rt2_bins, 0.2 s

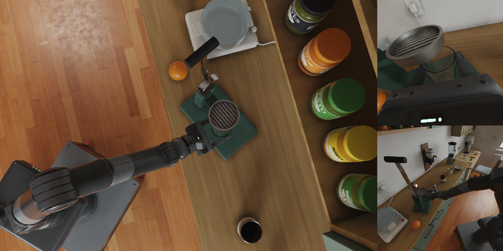R 648 -436 106, 81 -52 -26, -54 -84 0, 69. Camera 482 -384 1383, 9 4 -100, 50 -86 1

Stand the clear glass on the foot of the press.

0 143 134 127 128 128 128 116
